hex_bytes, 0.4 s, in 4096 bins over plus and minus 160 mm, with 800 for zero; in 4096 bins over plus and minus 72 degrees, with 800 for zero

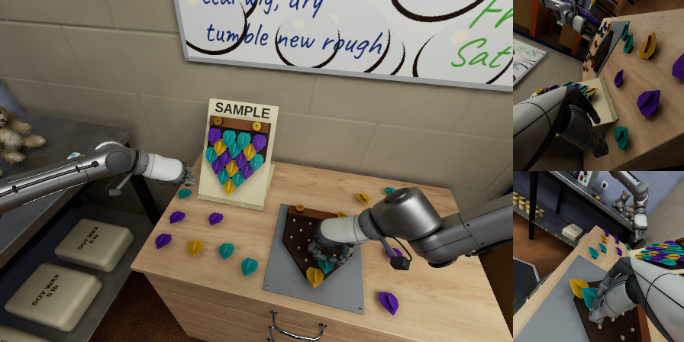R 172 580 293, -1 100 -4, -95 1 31, 0, tips 18 42 122, 19 60 123, 7 48 68, -11 46 60. L -226 568 533, 12 87 47, -99 8 10, 5, tips 17 -36 122, 19 -66 123, 6 -47 80, -11 -43 71. Base. Camera 637, 0 69 72, 100 0 0

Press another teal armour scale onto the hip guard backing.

80780384E7FC809802FFD7F379983A7EC85A8468008097F180080F7F582D89D8F48037E07F6F4E800800800800800800800800800800800800800800800
